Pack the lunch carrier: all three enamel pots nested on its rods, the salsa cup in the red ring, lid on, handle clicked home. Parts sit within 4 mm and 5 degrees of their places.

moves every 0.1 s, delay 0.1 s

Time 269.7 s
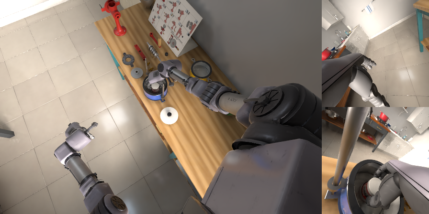C571 R491729365500600500400500498055t516511624i524581625m505581625r488542558l473539553e553643309 L397714290500600500584500446096t515512623i526395624m505394625r484394622l460398603e461637213

R504459502r500499506l500499505
R508453504r500499505l500500504
R517458508r500499504
R526468510499502500500
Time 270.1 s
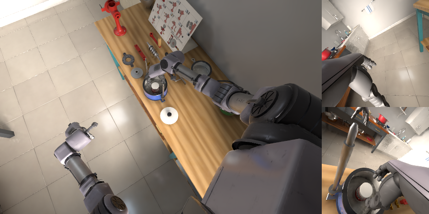C571 R494712367500600500400500498058t515510624i524583625m505583625r489540565l473538559e568642310 L397714290500600500584500446096t515512623i526395624m505394625r484394622l460398603e461637213

R526481510500509501500
R520492508500515502500
R516498506500519502500
R517499507501520502500
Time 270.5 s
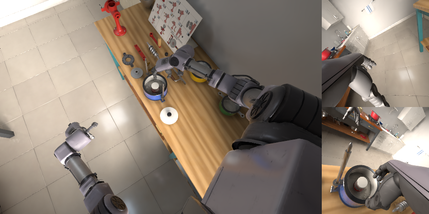C571 R503706371499600500401499517058t515510624i524583625m505583625r489540566l473538559e581638311 L397714290500600500584500446096t515512623i526395624m505394625r484394622l460398603e461637213

R520500508501520502500
R522502508501519501500
R522503509501519501500
R524504509501520502500
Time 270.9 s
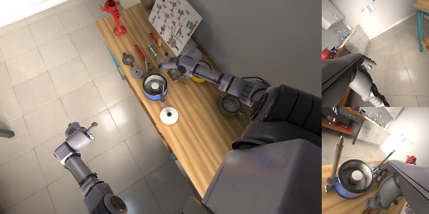C571 R511707374497600502409497541058t515510624i524583625m505583625r489540566l473538559e588636309 L397714290500600500584500446096t515512623i526395624m505394625r484394622l460398603e461637213

R526506510501520502500
R527507511501519501500
R528508512501520501500
R528508512501520502500
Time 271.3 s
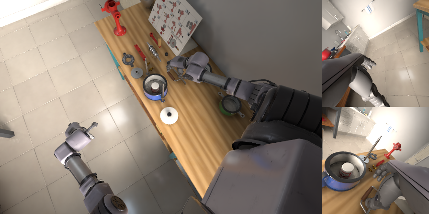C571 R522709378496600504424494565058t515510624i524583625m505583625r489540566l473538559e594635305 L397714290500600500584500446096t515512623i526395624m505394625r484394622l460398603e461637213

R528508511502520501500
R529508511502520501500
R528508511502520501500
R529509511502520500500
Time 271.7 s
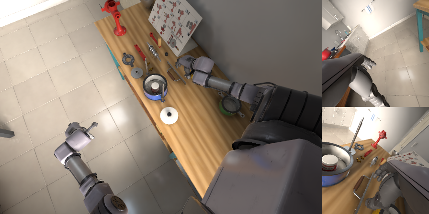C571 R534712383495600507446491584058t515510624i524583625m505583625r489540566l473538559e598634302 L397714290500600500584500446096t515512623i526395624m505394625r484394622l460398603e461637213

R527508511502519500500
R528508512502520500500
R528508512502520500500
R527508511502519501500
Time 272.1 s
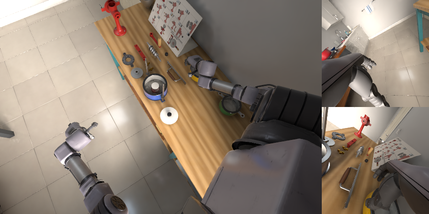C571 R548716389498599511475489596058t515510624i524583625m505583625r489540566l473538559e598635301 L397714290500600500584500446096t515512623i526395624m505394625r484394622l460398603e461637213

R528508512502520501500
R528507512502520500500
R527507512502519500500
R526507511502518500500
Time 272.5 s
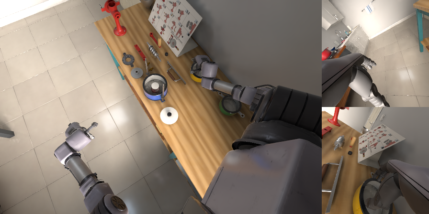C571 R558719393500599514500486599058t515510624i524583625m505583625r489540566l473538559e596636301 L397714290500600500584500446096t515512623i526395624m505394625r484394622l460398603e461637213

R522506509502515500500
R516505506501511500500
R509503503500507500500
hold
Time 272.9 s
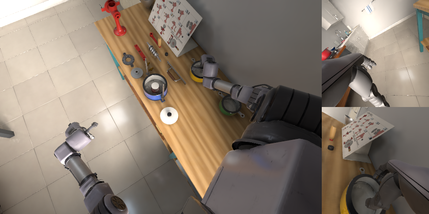C571 R566721397503599515520485597058t515510624i524583625m505583625r489540566l473538559e594637302 L397714290500600500584500446096t515512623i526395624m505394625r484394622l460398603e461637213

hold
hold
R500510500t500504500i500496500m500497500
R500521500501500499500t500505500i499495500m500495500
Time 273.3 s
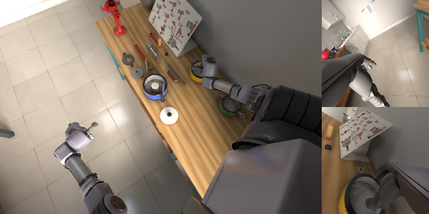C571 R567723397503599515521485597057t515510624i524582625m505583625r489540566l473538559e592638303 L397714290500600500584500446096t515512623i526395624m505394625r484394622l460398603e461637213

R499528499t500505500
R499528500t500505500i500496500m500496500
R500526500t500504500i500498500m500498500
R500522499t501519497i499491499m500491498r500500498l500500498
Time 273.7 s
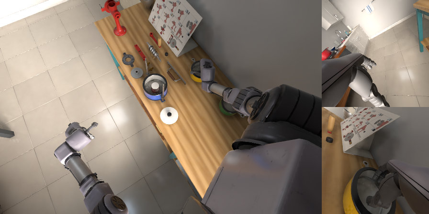C571 R567733397504599516521484596046t515516624i523577625m505577625r489540566l473538559e583641303 L397714290500600500584500446096t515512623i526395624m505394625r484394622l460398603e461637213

R500513499t500501500i500499500m500499500r500500501l500499500
R500505500r500500501
hold
Rl500500501
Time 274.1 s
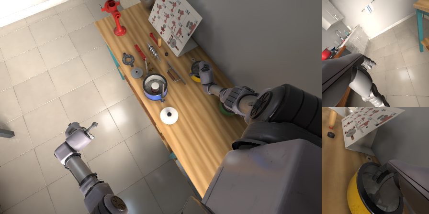C571 R567738396504599516521484596042t515518624i523575625m505576625r489540566l473537559e575643305 L397714290500600500584500446096t515512623i526395624m505394625r484394622l460398603e461637213

hold
Ri500501500
hold
R501499500
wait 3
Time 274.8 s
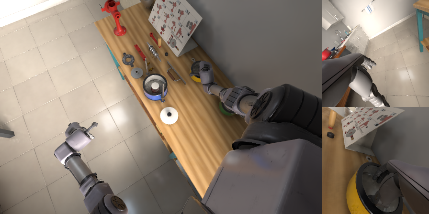C571 R567737397504599516521484596043t515518624i523576625m505576625r489540566l473537560e576643305 L397714290500600500584500446096t515512623i526395624m505394625r484394622l460398603e461637213

Rt499493500i501508500m500508500
Rt497478500i501515500m500519501
Ri501509501m500519501
Rt498483499i500504501m500516499
Rt498483496i500502501m500518498
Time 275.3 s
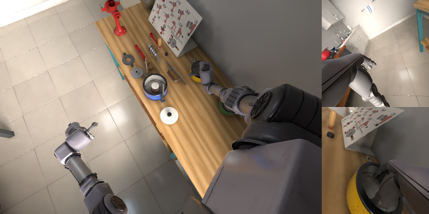C571 R567738396504599516521484596069t512503625i524588625m505587626r489540566l473537560e576643305 L397714290500600500584500446096t515512623i526395624m505394625r484394622l460398603e461637213

Rt499483495i500504501m500519498
Rt499483494i500505500m500521498
Rt500483495i501505500m500521498
Rt501485497i501506500
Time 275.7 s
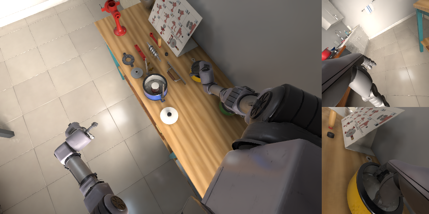C571 R567738396504599516521484596076t509500624i525593627m505589627r489540566l473537560e576643305 L397714290500600500584500446096t515512623i526395624m505394625r484394622l460398603e461637213

Rt501485497m500519498
hold
hold
R500485501
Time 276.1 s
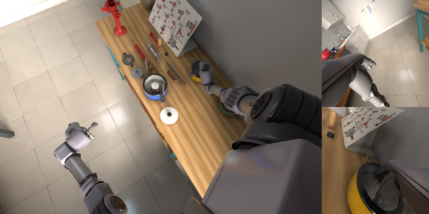C571 R567738396504599516521484596084t509496625i525598627m505592628r489540566l473537560e576643305 L397714290500600500584500446096t515512623i526395624m505394625r484394622l460398603e461637213

R499470501
R494458498
R485450494
R475451489
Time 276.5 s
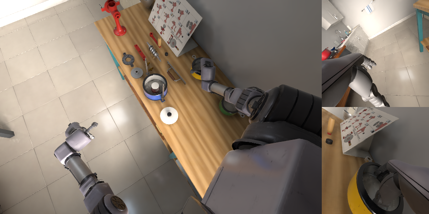C571 R566727396504599516521484596084t509496625i525598627m505593629r489540566l473537560e587640302 L397714290500600500584500446096t515512623i526395624m505394625r484394622l460398603e461637213

R467455486
R461460484
R456463483
R453469482
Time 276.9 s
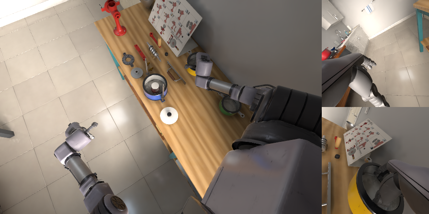C571 R551706390504599516521484596084t509496625i525598627m505593629r489540566l473537560e596636300 L397714290500600500584500446096t515512623i526395624m505394625r484394622l460398603e461637213

R452473482
R451474482
R450474481
R450475480501499501500
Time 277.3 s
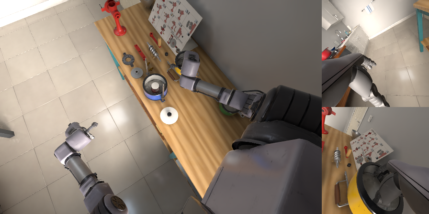C571 R534696383504599516521484596084t509496625i525598627m505593629r489540566l473537560e588642297 L397714290500600500584500446096t515512623i526395624m505394625r484394622l460398603e461637213

R451476481
R452476481500500500500
R451475481
R452475481
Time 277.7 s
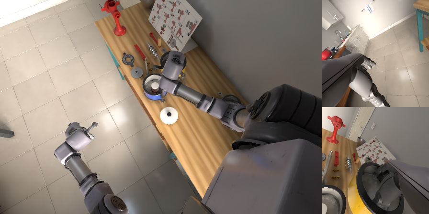C571 R513686375503599517520483596084t509496625i525598627m505593629r489540566l473537560e569650290 L397714290500600500584500446096t515512623i526395624m505394625r484394622l460398603e461637213

R454477482
R460480484
R472486489
R486492494
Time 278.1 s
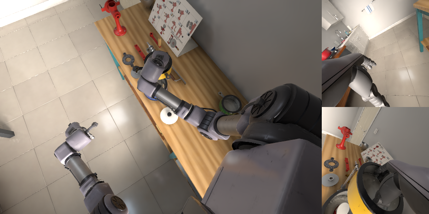C571 R494676367503599516520483596084t509496625i525598627m505593629r489540566l473537560e547652283 L397714290500600500584500446096t515512623i526395624m505394625r484394622l460398603e461637213

hold
R500500500
hold
hold
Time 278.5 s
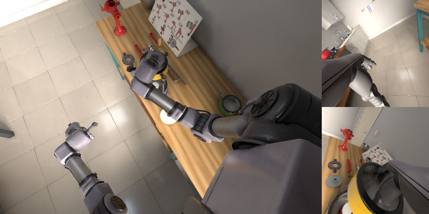C571 R490674365503599516520483596084t509497625i525598627m505593629r489540566l473537560e543652281 L397714290500600500584500446096t515512623i526395624m505394625r484394622l460398603e461637213

hold
R499507501500500501500
R499516501500500502500
R499524500
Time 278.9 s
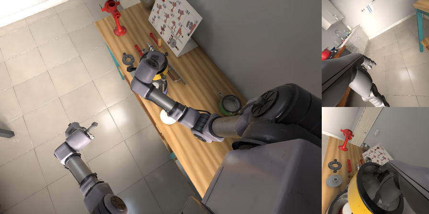C571 R490677366502599516520484596084t509497625i525598627m505593629r489540566l473537560e544652281 L397714290500600500584500446096t515512623i526395624m505394625r484394622l460398603e461637213

R500526500
R499525500
R500522500
R500518500
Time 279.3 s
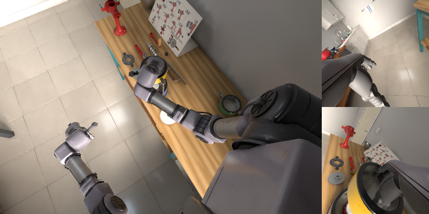C571 R490687366502599516521484596084t509497625i525598627m505593629r489540566l473537560e545653280 L397714290500600500584500446096t515512623i526395624m505394625r484394622l460398603e461637213

R500513500
R500507500
R500502500
hold
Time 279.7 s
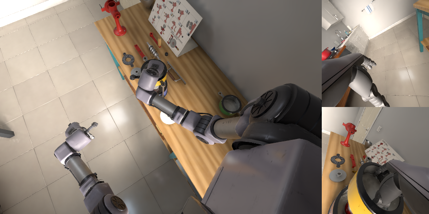C571 R490692366502599516521484596084t509497625i525598627m505593629r489540566l473537560e545653279 L397714290500600500584500446096t515512623i526395624m505394625r484394622l460398603e461637213

hold
hold
hold
R500501500501501500500
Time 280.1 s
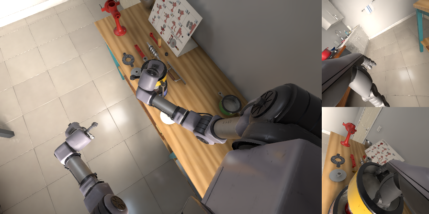C571 R490692366502599516521484596084t509497625i525598627m505593629r489540566l473537560e545653279 L397714290500600500584500446096t515512623i526395624m505394625r484394622l460398603e461637213

R500504500
R500509500500500500500
R500515500
R500522500
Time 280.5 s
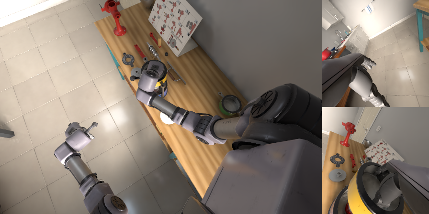C571 R490694366502599517521483596084t509497625i525598627m505593629r489540566l473537560e545653279 L397714290500600500584500446096t515512623i526395624m505394625r484394622l460398603e461637213

R500531500
R500537501
R500537500
R500532500
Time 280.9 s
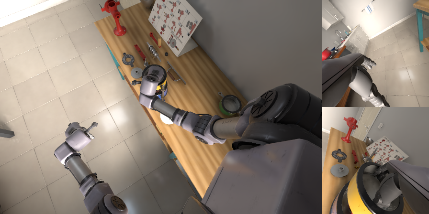C571 R490707366502599517521483596084t509497625i525598627m505593629r489540566l473537560e544653280 L397714290500600500584500446096t515512623i526395624m505394625r484394622l460398603e461637213

R500523500
R500515501
R500507500
hold
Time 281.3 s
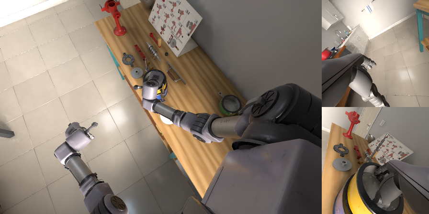C571 R490718366502599517521483596084t509497625i525598627m505593629r489540566l473537560e542652281 L397714290500600500584500446096t515512623i526395624m505394625r484394622l460398603e461637213

hold
hold
R501499501t506497500i500503499m500507497
Rt506501500i500500499m500504497
R501500501t505504499i500496499m500501497
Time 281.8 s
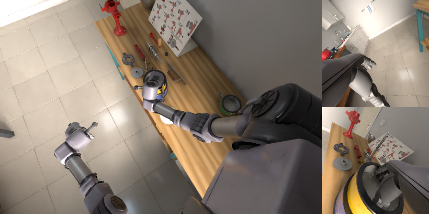C571 R490718366502599517521483596083t512497625i525599626m505592628r489540566l473537560e542652281 L397714290500600500584500446096t515512623i526395624m505394625r484394622l460398603e461637213

R500500501t502506499i499492499m500498498
Rt501504498i499490499m500497499
Rt501504499i499490500m500496500
Rt501506499i499490500m500495500
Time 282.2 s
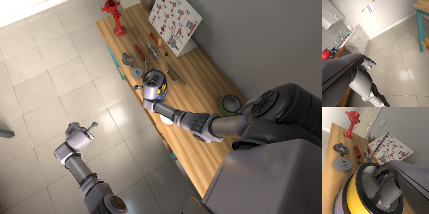C571 R490718366502599517521483596063t515509625i524589625m505584625r489540566l473537560e542652281 L397714290500600500584500446096t515512623i526395624m505394625r484394622l460398603e461637213

Rt500508500i499490500m500495500
Rt500504500i500495500m500495500
R500498500t500503500i500495500m500495500
R500486500t500499500i500499500m500499500
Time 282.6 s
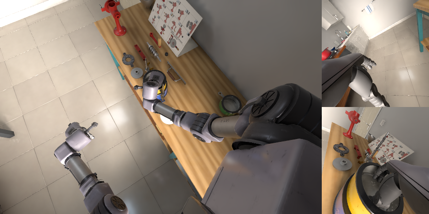C571 R490718366502599517521483596048t515515624i523579625m505578625r489540566l473537560e542652281 L397714290500600500584500446096t515512623i526395624m505394625r484394622l460398603e461637213

R500472500t501517497i499491499m500492498r500500498l500500499
R501458500t500501500i500499500m500499500r500499500l500501500
R503450500t500502500i500498500m500498500r500500501
R512450501t500494501i500502500m500502501r500500501
